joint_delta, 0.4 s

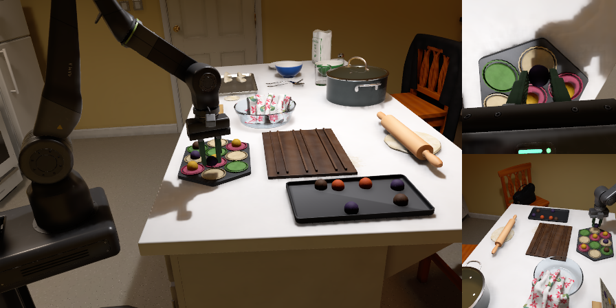R joints 2 28 102 0 50 98, 458 -77 61, -1 0 -100, -99 16 1, 31. Torso joints 441. Base. Camera 151 -953 503, 35 84 -42, 91 -42 -7

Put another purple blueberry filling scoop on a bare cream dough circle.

R502534509500459498511 B500500500
